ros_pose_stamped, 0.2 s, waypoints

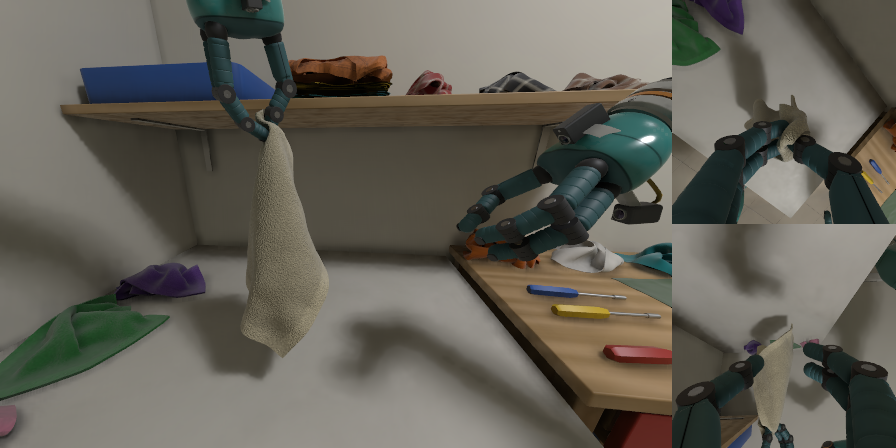R 441 -144 1005, 5 75 -66, -100 6 -1, 40, tips 0 -29 145, 12 28 147, -12 28 147. L 501 113 1118, 29 -2 -96, 61 -77 20, 0, tips 0 7 146, 12 -3 146, -12 -6 146. Base. Head 3 17. Camera 201 5 1084, 95 5 -30, 5 -100 0
right_pose: {position: {x: 0.4408, y: -0.1441, z: 1.0051}, orientation: {x: -0.625, y: 0.664, z: 0.278, w: 0.302}}
right_gripper: {position: 0.0400}
right_thumb: {thumb_x: 0.0000, thumb_y: -0.0292, thumb_z: 0.1454}
right_index: {index_x: 0.0115, index_y: 0.0276, index_z: 0.1468}
right_middle: {middle_x: -0.0115, middle_y: 0.0280, middle_z: 0.1467}
left_pose: {position: {x: 0.5013, y: 0.1127, z: 1.1183}, orientation: {x: 0.931, y: 0.334, z: 0.135, w: 0.057}}
left_gripper: {position: 0.0000}
left_thumb: {thumb_x: 0.0000, thumb_y: 0.0072, thumb_z: 0.1457}
left_index: {index_x: 0.0115, index_y: -0.0028, index_z: 0.1463}
left_middle: {middle_x: -0.0115, middle_y: -0.0059, middle_z: 0.1465}
base: {forward: 0.0000, left: 0.0000, turn_left: 0.000}
head: {pan: 0.052, tilt: 0.300}

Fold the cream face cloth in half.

right_pose: {position: {x: 0.4405, y: -0.1370, z: 1.0033}, orientation: {x: -0.623, y: 0.661, z: 0.284, w: 0.307}}
right_gripper: {position: 0.0401}
right_thumb: {thumb_x: 0.0000, thumb_y: -0.0293, thumb_z: 0.1454}
right_index: {index_x: 0.0115, index_y: 0.0281, index_z: 0.1467}
right_middle: {middle_x: -0.0115, middle_y: 0.0281, middle_z: 0.1466}
left_pose: {position: {x: 0.5020, y: 0.1148, z: 1.1162}, orientation: {x: 0.954, y: 0.266, z: 0.132, w: 0.045}}
left_gripper: {position: 0.0004}
left_thumb: {thumb_x: 0.0000, thumb_y: -0.0266, thumb_z: 0.1220}
left_index: {index_x: 0.0115, index_y: 0.0234, index_z: 0.1304}
left_middle: {middle_x: -0.0115, middle_y: 0.0211, middle_z: 0.1308}
base: {forward: 0.0002, left: 0.0001, turn_left: 0.000}
head: {pan: 0.054, tilt: 0.301}
